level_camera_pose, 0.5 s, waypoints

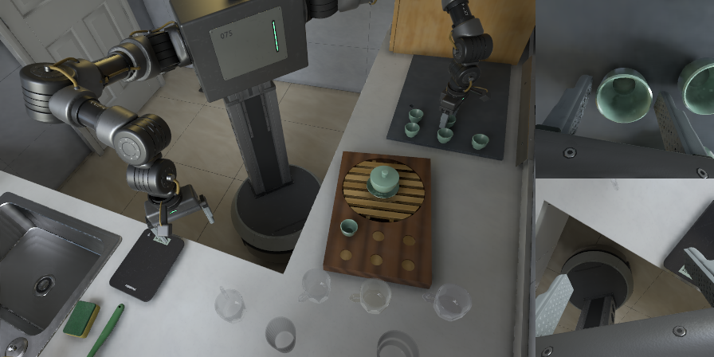R -313 713 435, 0 100 0, -94 0 -35, 110. L 504 965 948, 0 100 0, -70 0 -71, 62. Base. Camera 1010, -12 78 61, 99 16 0
R422678359500600500406500465110 L626741487500600500430500429062 B500500500

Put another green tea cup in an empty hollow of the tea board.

L626742487500600500430500429045
